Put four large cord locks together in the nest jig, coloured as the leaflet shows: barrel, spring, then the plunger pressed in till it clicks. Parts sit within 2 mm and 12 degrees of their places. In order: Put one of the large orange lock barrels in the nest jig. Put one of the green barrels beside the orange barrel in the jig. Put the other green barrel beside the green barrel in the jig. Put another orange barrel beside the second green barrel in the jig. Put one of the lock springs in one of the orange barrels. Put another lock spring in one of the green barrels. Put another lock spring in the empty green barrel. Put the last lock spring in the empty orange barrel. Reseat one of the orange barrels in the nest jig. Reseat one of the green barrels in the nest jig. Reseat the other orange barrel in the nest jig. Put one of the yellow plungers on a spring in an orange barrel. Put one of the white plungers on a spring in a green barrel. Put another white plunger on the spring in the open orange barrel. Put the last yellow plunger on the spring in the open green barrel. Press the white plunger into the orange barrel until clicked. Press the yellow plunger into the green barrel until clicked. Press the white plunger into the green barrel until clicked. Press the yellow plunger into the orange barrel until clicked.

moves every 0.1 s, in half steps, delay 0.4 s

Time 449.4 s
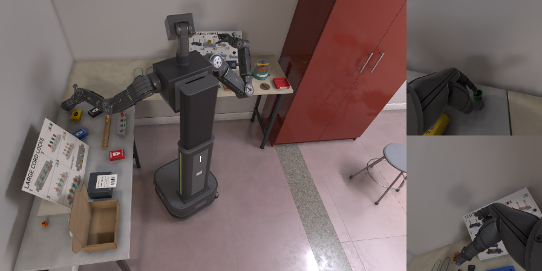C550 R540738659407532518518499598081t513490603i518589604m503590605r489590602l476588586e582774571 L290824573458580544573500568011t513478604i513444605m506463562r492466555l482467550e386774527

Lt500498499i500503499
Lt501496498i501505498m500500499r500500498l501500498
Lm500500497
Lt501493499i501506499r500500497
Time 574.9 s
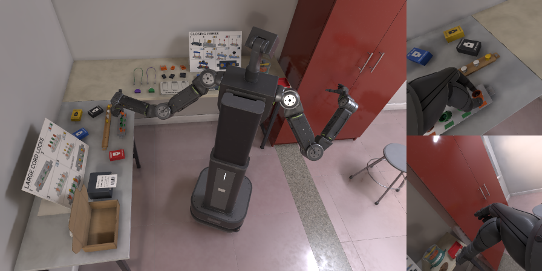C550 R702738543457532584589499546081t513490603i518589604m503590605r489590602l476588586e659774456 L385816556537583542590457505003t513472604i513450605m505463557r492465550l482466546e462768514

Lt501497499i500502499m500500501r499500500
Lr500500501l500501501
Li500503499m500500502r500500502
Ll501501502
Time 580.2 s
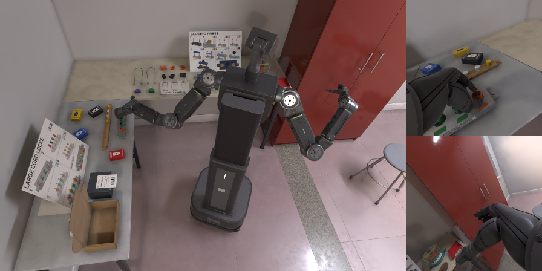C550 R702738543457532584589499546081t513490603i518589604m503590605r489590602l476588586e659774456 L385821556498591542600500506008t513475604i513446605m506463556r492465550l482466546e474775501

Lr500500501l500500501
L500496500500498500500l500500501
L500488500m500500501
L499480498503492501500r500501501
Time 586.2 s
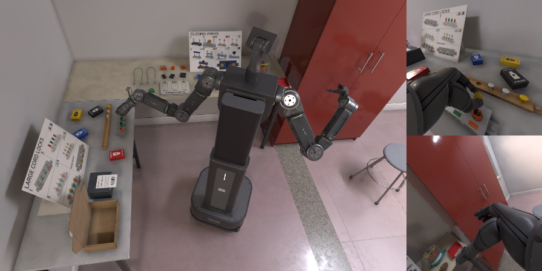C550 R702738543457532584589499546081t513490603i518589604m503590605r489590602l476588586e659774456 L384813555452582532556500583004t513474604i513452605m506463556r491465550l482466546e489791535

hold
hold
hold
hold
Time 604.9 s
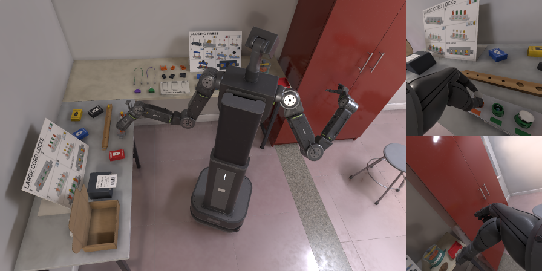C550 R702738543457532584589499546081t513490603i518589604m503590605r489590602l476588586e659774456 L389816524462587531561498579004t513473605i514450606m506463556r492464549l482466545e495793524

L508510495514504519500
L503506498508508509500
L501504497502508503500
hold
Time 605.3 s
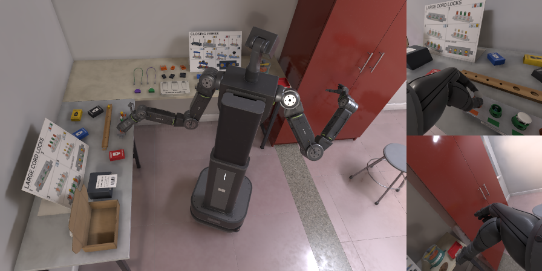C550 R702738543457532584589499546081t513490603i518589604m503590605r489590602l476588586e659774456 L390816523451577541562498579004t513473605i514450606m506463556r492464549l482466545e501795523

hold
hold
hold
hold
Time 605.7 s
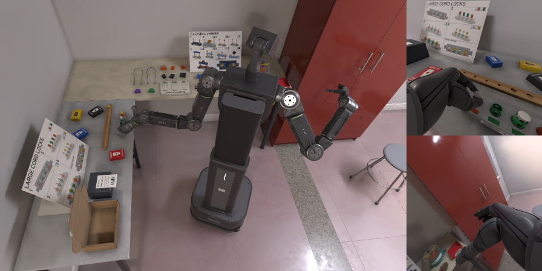C550 R702738543457532584589499546081t513490603i518589604m503590605r489590602l476588586e659774456 L390817523448572546565498576004t513473605i514450606m506463556r492464549l482466545e503795521

L499502503t502494498i500506498
hold
hold
L499500503
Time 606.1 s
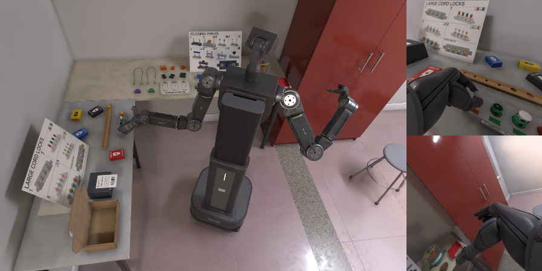C550 R702738543457532584589499546081t513490603i518589604m503590605r489590602l476588586e659774456 L390817523448572546565498576004t513473605i514450606m506463556r492464549l482466545e503795521

hold
hold
Lt500497499i501503499
L500502500t500501500i500501500
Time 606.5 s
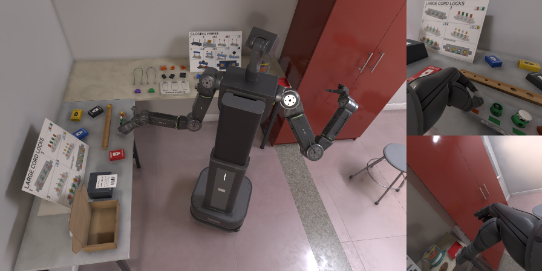C550 R702738543457532584589499546081t513490603i518589604m503590605r489590602l476588586e659774456 L390818523448572546565498576004t514473604i513450606m506463556r492464549l482466545e503795521

Li500499500
Lt500502500i499498500
Lt500502500i499497500
Lt500503500
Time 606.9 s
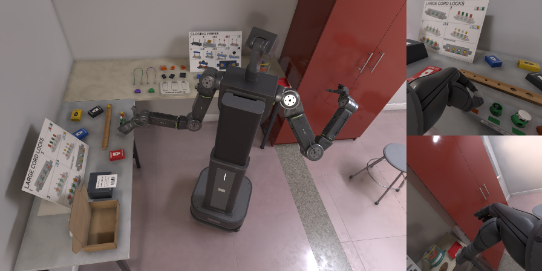C550 R702738543457532584589499546081t513490603i518589604m503590605r489590602l476588586e659774456 L390818523448572546565498576004t514473604i513450606m506463556r492464549l482466545e503795521

Lt500506500i500492500m500500502r500500502l500500501
Lt499505500m500499503l500500502
Li500495500r500502503l500500503
Lt499501500m500500502r500501504
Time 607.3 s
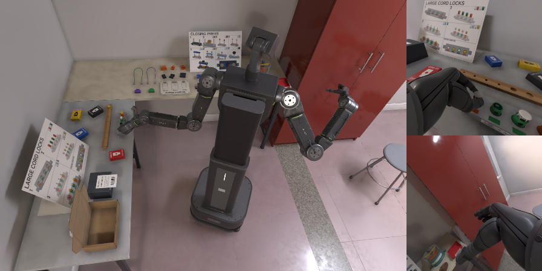C550 R702738543457532584589499546081t513490603i518589604m503590605r489590602l476588586e659774456 L390818523448572546565498576007t514475605i513448606m506463556r492464549l482466545e503795521

Lm500500502r500502503
Lr500500502l500500501
L499496503r500500502
L499486506m500500501l500501502
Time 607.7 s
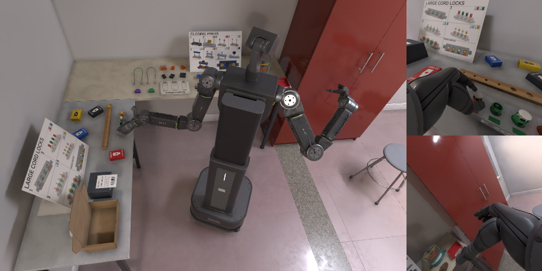C550 R702738543457532584589499546081t513490603i518589604m503590605r489590602l476588586e659774456 L390818523448572546565498576016t514480605i513441606m506462559r492465551l482466547e503795521

L492472514500498500500
L484460531500494500500
L471456556500490500500m500501501
L458458583499484498500
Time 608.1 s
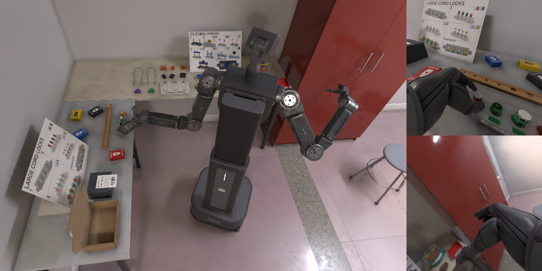C550 R702738543457532584589499546081t513490603i518589604m503590605r489590602l476588586e659774456 L390817523448572546565498576016t513481605i513441606m506462561r492466555l482466549e503795521

L447468604496480498500
L441476617496476498500e437470610
L439486621497476499500
L437494622497476499500
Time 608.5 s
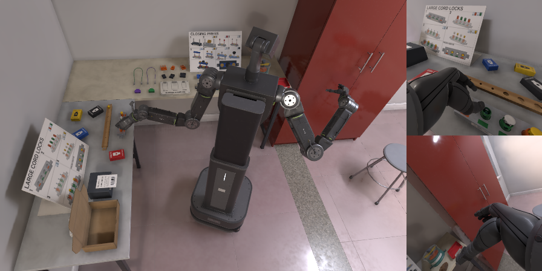C550 R702738543457532584589499546081t513490603i518589604m503590605r489590602l476588586e659774456 L387812529446572544562498578016t513481605i513441606m506463561r492466556l482467550e501795525

L436498620497476499500
L436502620496476498500
L440504611497480499500
L447504597497484499500
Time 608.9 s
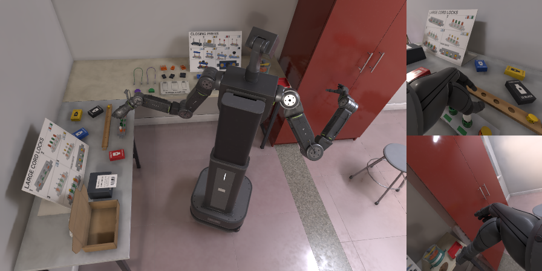C550 R702738543457532584589499546081t513490603i518589604m503590605r489590602l476588586e659774456 L376808550442573535550499587016t513480605i513441606m506463562r492466556l482467550e488789546

L460504572
L470502547
L483502525
L491500513
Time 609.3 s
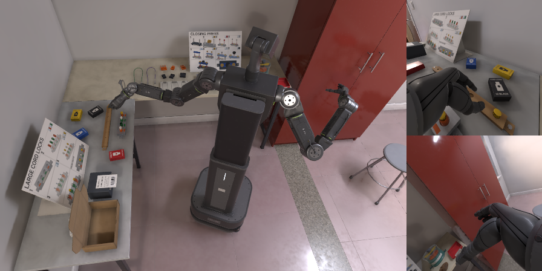C550 R702738543457532584589499546081t513490603i518589604m503590605r489590602l476588586e659774456 L366809568438574526539500592016t513480605i513441606m506463562r492466556l482467550e475776559

L498500504
hold
hold
L501500497500498500500
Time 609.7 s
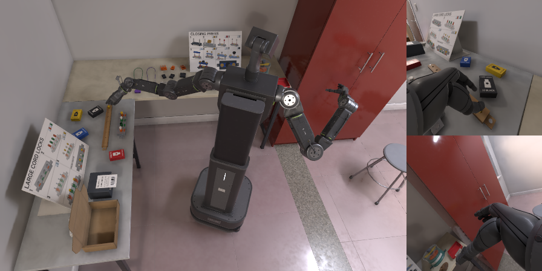C550 R702738543457532584589499546081t513490603i518589604m503590605r489590602l476588586e659774456 L362810575438574524537501593016t513480605i513441606m506463562r492466556l482467550e469768561

hold
hold
L500498500
hold
hold
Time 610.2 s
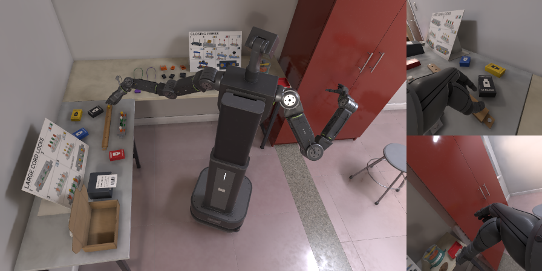C550 R702738543457532584589499546081t513490603i518589604m503590605r489590602l476588586e659774456 L362810575438574524537500593016t513480605i513441606m506463562r492466556l482467550e468768561

L502500499
R502510499e500510500 L502510499e501512497
R502528499e500526500 L502526499e501528497
R502546499e498544501 L502542499e501544497
R502552499e500552500 L500550500e500552500
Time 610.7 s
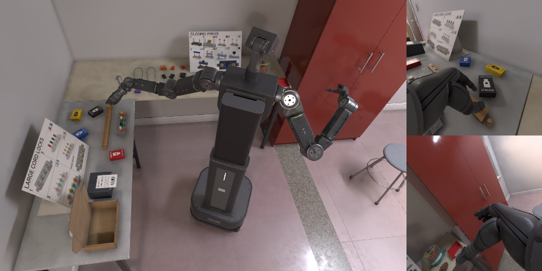C550 R702738543457532584589499546081t513490603i518589604m503590605r489590602l476588586e659774456 L362810575438574524537500593016t513480605i513441606m506463562r492466556l482467550e468768561

R502548499e502550499 L500546500e500552500
R501532497e502534499 L500532500e501536502
hold
hold
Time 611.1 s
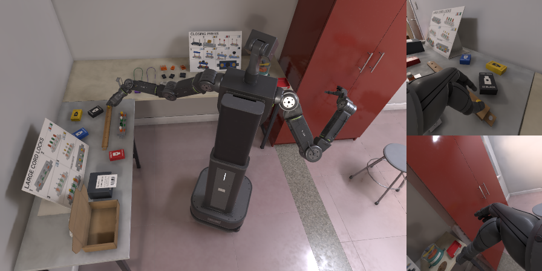C550 R702743543457532584589499546081t513490603i518589604m503590605r489590602l476588586e659778456 L362815575438575524537500593016t513480605i513441606m506463562r492466556l482467550e468771560

hold
L494508499
L490514499
R500500500 L490518499
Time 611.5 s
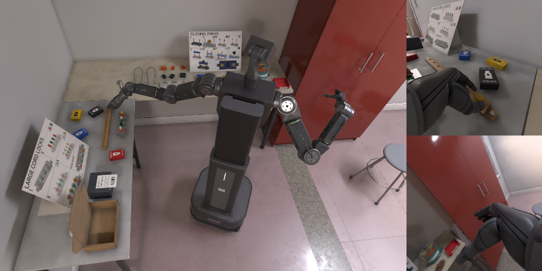C550 R702748543457532584589499546081t513490603i518589604m503590605r489590602l476588586e659784456 L362820575438574524537500593016t513480605i513441606m506463562r492466556l482467550e468778560

R500500500 L494520499502502499500t500497500i500505500
L497516499t499495500i500507500
L500510500i500507500
L500504500500500500500t500495500i501507500
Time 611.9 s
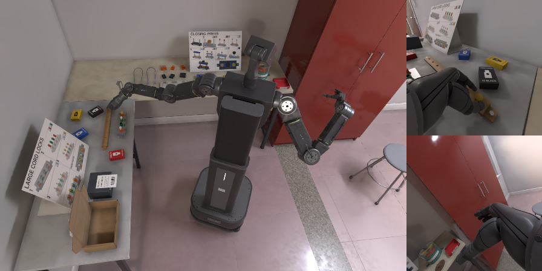C550 R702748543457532584589499546081t513490603i518589604m503590605r489590602l476588586e659784456 L361822575438574524536500593016t513480605i513441606m506463562r492466556l482467550e466775560

Lt500496500i501507500
Lt500495500i501507500
Lt500497500i500502499
Lt501496498i501508497r500500499l501500499
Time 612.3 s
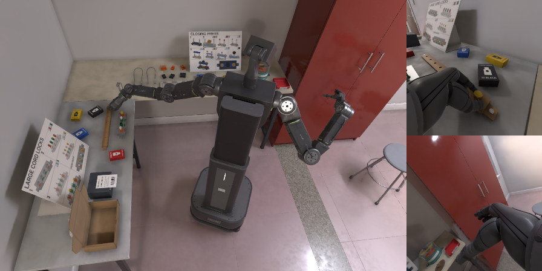C550 R702748543457532584589499546081t513490603i518589604m503590605r489590602l476588586e659784456 L360824575438574525537500593007t512476605i513448606m506463562r492466556l482467550e464774559

Lt501494498i501509497m500500498r500500497l501500498
Lt501493498i502510497m500500497
Ll500500498
Lm500500497r500500498l500500498
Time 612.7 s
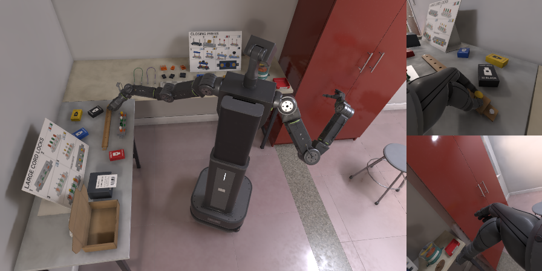C550 R702748543457532584589499546081t513490603i518589604m503590605r489590602l476588586e659784456 L360824575438574525537500593004t512474605i513450606m506463562r492466556l482467550e464774559

L503494501m500500497r500500498l500500498
L501490502
L500486500m500500498r499500498l500499498
L504478495
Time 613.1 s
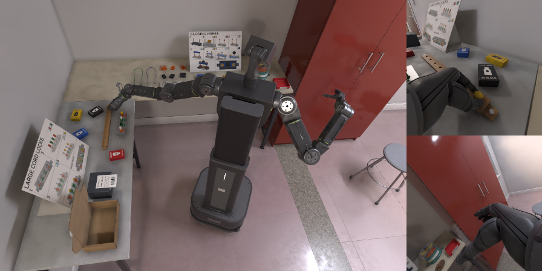C550 R702748543457532584589499546081t513490603i518589604m503590605r489590602l476588586e659784456 L360824575438574525537500593004t513474605i514451606m506463559r492466553l482467548e464774559

L510468486
L524458466498500497500i500508498r500499499
L542452438495502489500
L558452412492504484500
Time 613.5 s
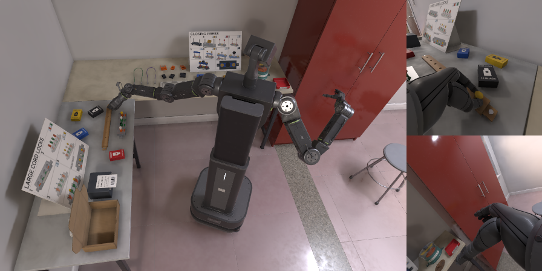C550 R702748543457532584589499546081t513490603i518589604m503590605r489590602l476588586e659784456 L360822575438575525537500593004t513474605i514452606m506463556r492466550l482466545e465775560

L569458395492506479500
L575466389489506479500
L575474387489504479500
L574484388489504479500e543530497
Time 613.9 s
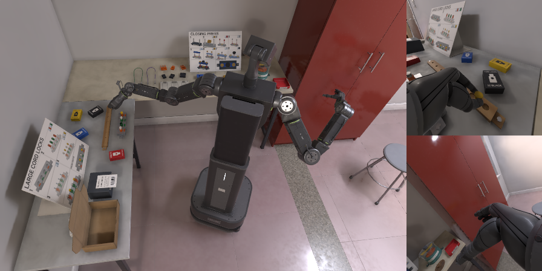C550 R702748543457532584589499546081t513490603i518589604m503590605r489590602l476588586e659784456 L366815567442578524538500592004t513474605i513452606m506463556r492465550l482466545e474784559

L574496388491504478500e539514520
L566508402490504480500e533502538
L550520426e526500533
L532522456
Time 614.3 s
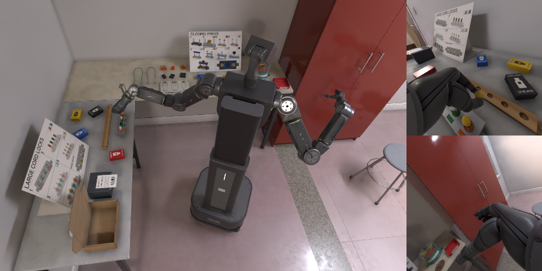C550 R702748543457532584589499546081t513490603i518589604m503590605r489590602l476588586e659784456 L377811551451584522541500591004t513474605i513452606m506463556r492465550l482466545e481791557

L515520479
L506512491499498498500
hold
hold
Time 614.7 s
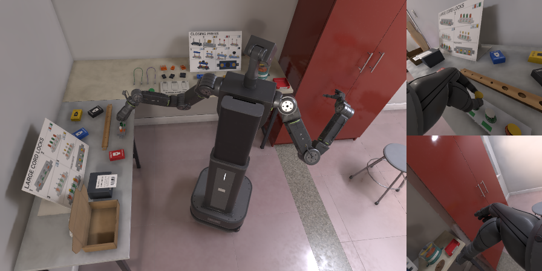C550 R702748543457532584589499546081t513490603i518589604m503590605r489590602l476588586e659784456 L387812536460589520543500590004t513474605i513452606m506463556r492465550l482466545e487793561

hold
hold
hold
hold
